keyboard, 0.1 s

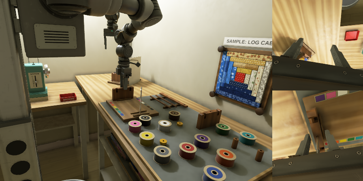R -62 291 969, 0 100 0, 46 0 -89, 40. L -159 81 1183, 0 100 0, -99 0 -15, 76. Base. Camera 1206, 1 31 95, 100 -4 0

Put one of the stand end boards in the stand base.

R> d20 r8
